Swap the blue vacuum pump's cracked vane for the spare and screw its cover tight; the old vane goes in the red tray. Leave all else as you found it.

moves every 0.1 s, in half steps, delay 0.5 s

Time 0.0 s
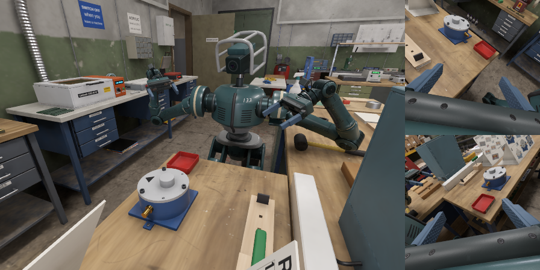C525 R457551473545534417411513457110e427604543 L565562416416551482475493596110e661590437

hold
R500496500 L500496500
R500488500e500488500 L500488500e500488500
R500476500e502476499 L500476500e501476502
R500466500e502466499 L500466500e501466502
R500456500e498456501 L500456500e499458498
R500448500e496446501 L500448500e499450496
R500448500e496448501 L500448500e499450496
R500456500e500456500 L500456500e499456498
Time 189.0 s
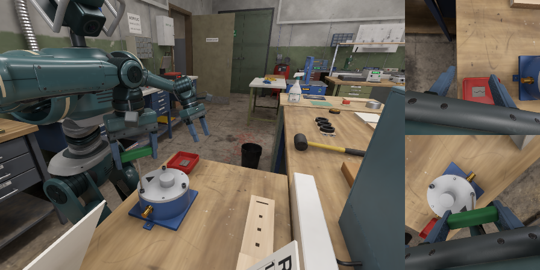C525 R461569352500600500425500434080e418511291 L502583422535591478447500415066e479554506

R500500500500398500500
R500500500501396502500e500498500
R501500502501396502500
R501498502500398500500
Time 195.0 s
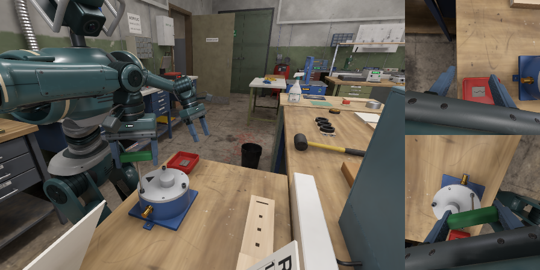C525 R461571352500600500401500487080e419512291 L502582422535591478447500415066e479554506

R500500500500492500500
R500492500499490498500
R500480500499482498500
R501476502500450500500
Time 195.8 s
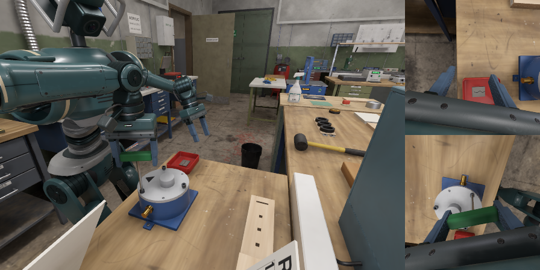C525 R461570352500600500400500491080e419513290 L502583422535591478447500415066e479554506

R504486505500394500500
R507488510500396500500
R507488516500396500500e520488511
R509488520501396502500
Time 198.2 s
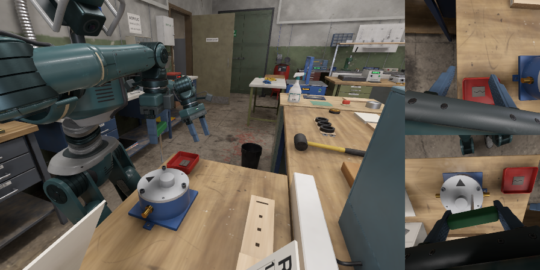C525 R472561375499600500505500600080e445512305 L502582422535591478447500415066e479554506

hold
hold
R500500500500500500500
hold
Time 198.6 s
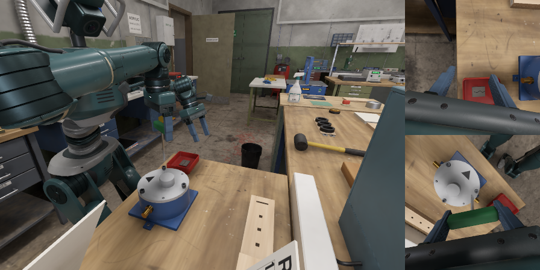C525 R473561377500600500433500575080e448514307 L502582422535591478447500415066e479554506

R498502501500498500500
R495510504500488500500e500496500
R492520508500480500500e503502503
R491524508500486500500
R491526508
R494520507
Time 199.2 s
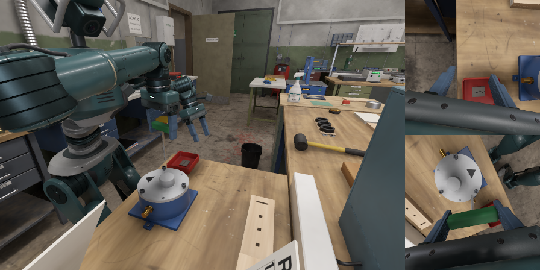C525 R473561378500600500421500561080e449515307 L502583422535591478447500415066e479554506

R497514503
R498516501
R498518501
R500512500
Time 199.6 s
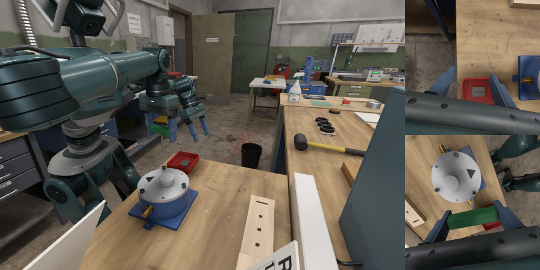C525 R472564379500600500415500553080e449516308 L502582422535591478447500415066e479554506

hold
hold
R500502500500542500500
R501502502500586500500
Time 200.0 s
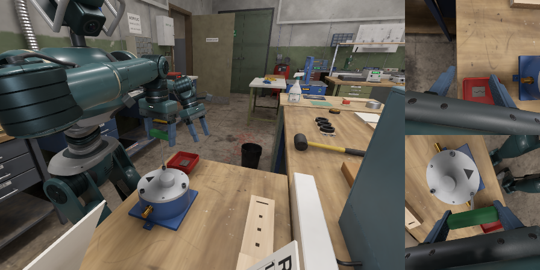C525 R471569380500600500415500553080e450519308 L502583422535591478447500415066e479554506

R501502502500604500500e501492502
R501502502500606500500
R500502500502606499500
R500502500502606499500e497494499
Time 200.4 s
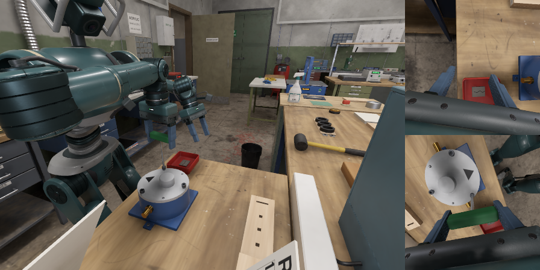C525 R471570380500600500415500553080e450519308 L502582422535591478447500415066e479554506

R500502500502606499500
R501502502500604500500
R501502502500604500500e500492500
R500502500502604499500
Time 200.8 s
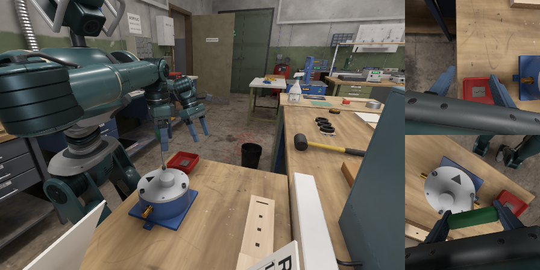C525 R471570380500600499469500595080e450518308 L502583422535591478447500415066e479554506

R500502500502606499500e495488498
R500502500502604499500
R500502500500604500500
R500502500500604500500
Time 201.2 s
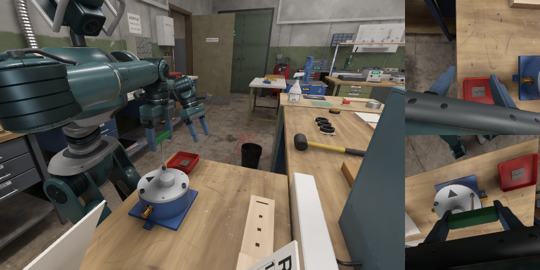C525 R471570380500600500546500589080e450516308 L502582422535591478447500415066e479554506

R500502500502606499500
R500502500502606499500e497490499
R500502500502604499500
R500502500500604500500
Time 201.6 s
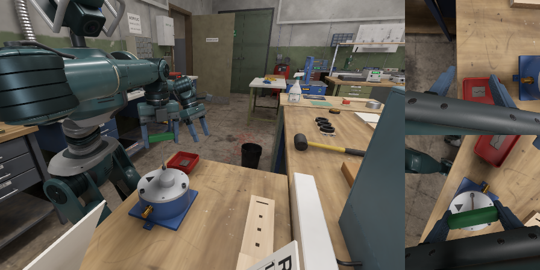C525 R471570380500600500595500531080e449514308 L502583422535591478447500415066e479554506

R500502500500604500500e498490501
R500502500500604500500
R500502500502604499500
R500502500502606499500e496488500
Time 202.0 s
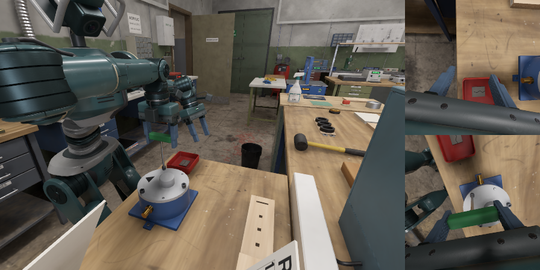C525 R471570380500600500589500454080e449513308 L502582422535591478447500415066e479554506

R500502500500606500500
R500502500499604498500
R500502500499604498500
R500502500500604500500e496486502
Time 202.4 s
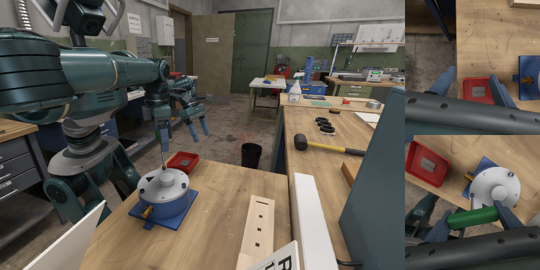C525 R471570380500600500531500405080e449510308 L502583422535591478447500415066e479554506

R500502500500604500500
R500502500499598498500
R500502500499562498500
R500502500500522500500
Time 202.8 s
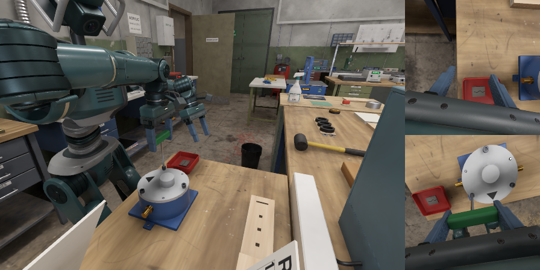C525 R471570380500600500455500411080e448508309 L502582422535591478447500415066e479554506

hold
hold
R500496500500482500500
R500488500500462500500
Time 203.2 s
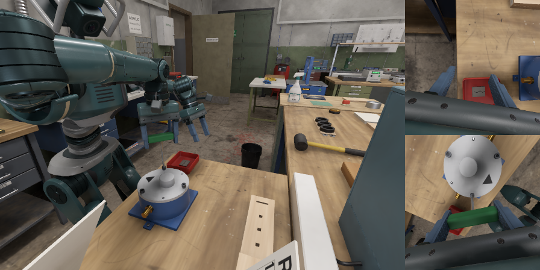C525 R471570380500600500404500472080e448505309 L502582422535591478447500415066e479554506

R502488499500430500500
R502492499500404500500
R502498499500396500500e502508499
R502500499500398500500
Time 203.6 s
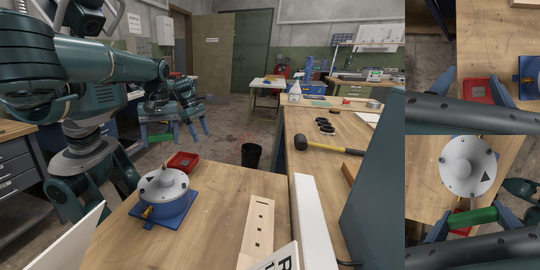C525 R471570380500600500403500476080e448505309 L502582422535591478447500415066e479554506

R500500500501398502500
R500500500500398500500
R501500502500398500500e503506501
R501500502500396500500
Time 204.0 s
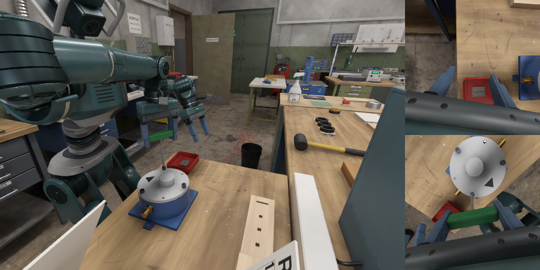C525 R471568380500600500425500433080e448507309 L502582422535591478447500415066e479554506

R501498502500398500500
R500498500500398500500
R500500500500398500500
R500500500498398501500e503504501
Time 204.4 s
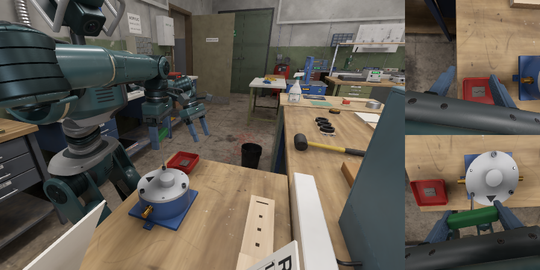C525 R471568380500600500492500400080e448509308 L502583422535591478447500415066e479554506

R500500500499398503500
R501500502501398502500
R501500502500398500500
R500500500500398500500
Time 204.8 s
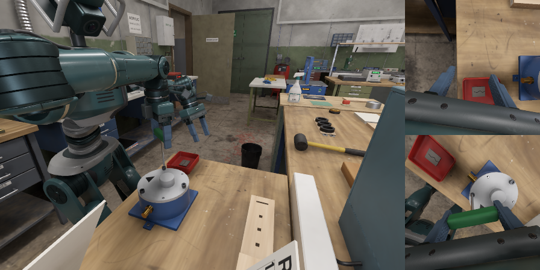C525 R471568380500600500564500423080e449511308 L502583422535591478447500415066e479554506

R498500501500396500500e500504500
R498500501500398500500
R498500501500398500500
R500500500499398503500
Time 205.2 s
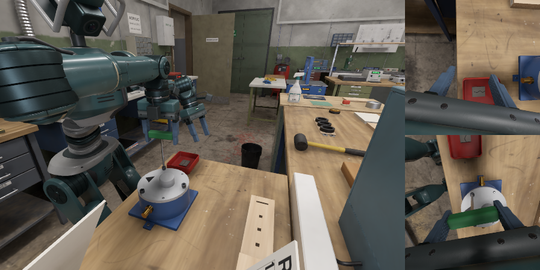C525 R471568380500600500599500489080e449513308 L502582422535591478447500415066e479554506

R500500500499398503500
R500498500500398500500e500502500
R497498499500398500500
R497500499500398500500
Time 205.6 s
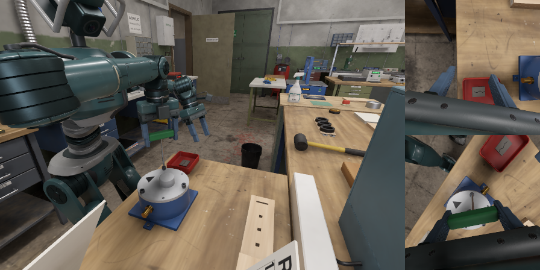C525 R471568380500600500579500561080e449515308 L502583422535591478447500415066e479554506

R500502500500396500500
R502502499498400501500
R500508500498424501500e502506499
R500514500500450500500e499506498
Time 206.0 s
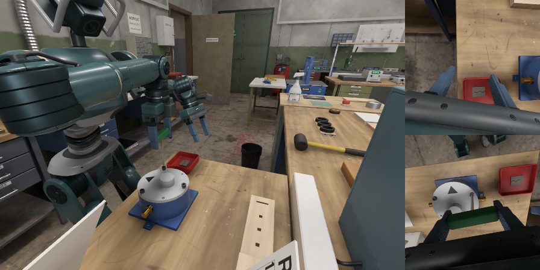C525 R471568380500600500514500599080e450517308 L502582422535591478447500415066e479554506

R500510500500474500500e498504496
R500504500
hold
hold
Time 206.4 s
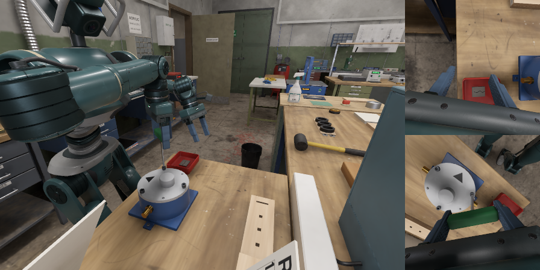C525 R471568380500600500442500581080e450520308 L502583422535591478447500415066e479554506

R500502500500546500500
R500502500502592499500
R501502502502610499500
R501502502500612500500e500490500
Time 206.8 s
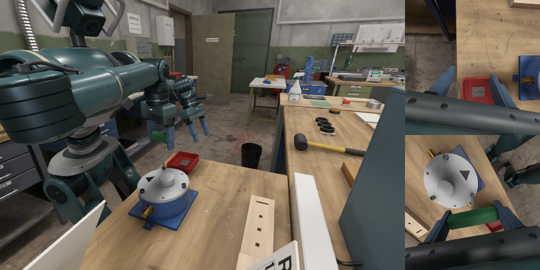C525 R471570380500600500424500565080e450520308 L502583422535591478447500415066e479554506

R501502502500612500500
R500502500502610499500
R500502500502608499500
R501502502502610499500e497488499
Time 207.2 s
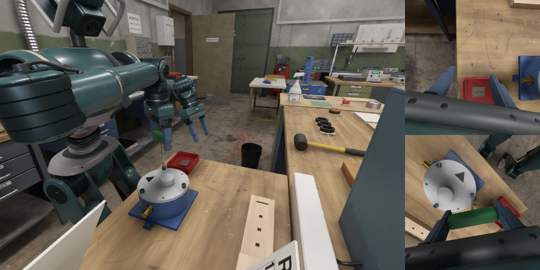C525 R471570380500600500449500586080e450520308 L502583422535591478447500415066e479554506

R501502502500610500500
R501502502500608500500
R500502500502608499500
R500502500501610497500
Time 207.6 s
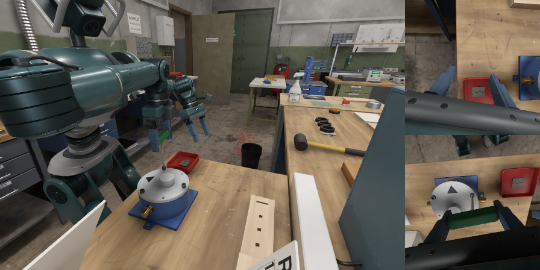C525 R471570380500600500529500596080e450518308 L502583422535591478447500415066e479554506

R500502500501610497500e497492499
R500502500502608499500
R502502499502608499500
R500502500502610499500e496488500
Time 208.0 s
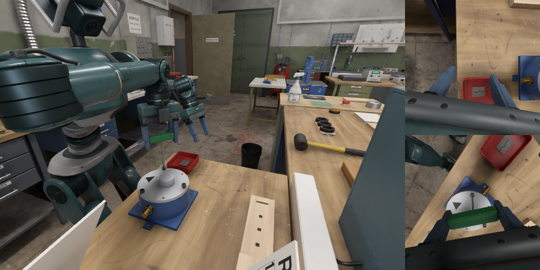C525 R471570380500600499590501544080e450516309 L502582422535591478447500415066e479554506

R500502500501610497500
R500502500499610498500
R501502502500610500500
R500502500502610499500
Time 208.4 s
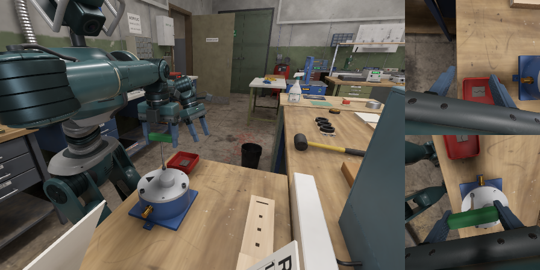C525 R471570380500600500594500465080e450515308 L502582422535591478447500415066e479554506

R500502500501608497500e497490499
R500502500501608497500
R501502502499610498500
R501502502500610500500e499488503
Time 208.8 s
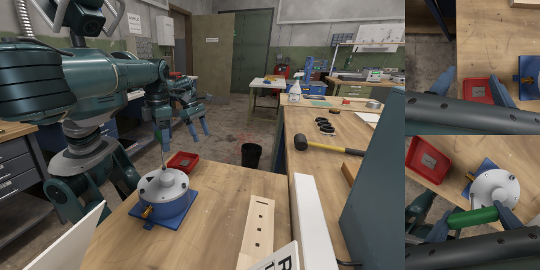C525 R471570380500600500538500408080e449513308 L502583422535591478447500415066e479554506

R500502500502608499500
R500502500501602497500
R500502500499564498500
R501502502500522500500
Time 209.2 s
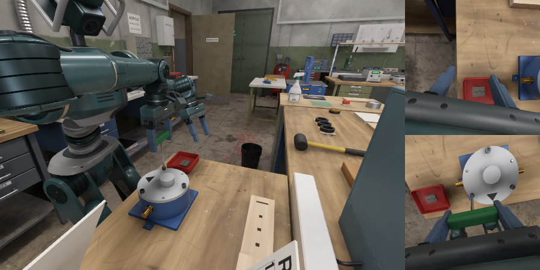C525 R471570380500600500459500409080e449511308 L502582422535591478447500415066e479554506

hold
hold
R500494500500484500500
R500488500500462500500
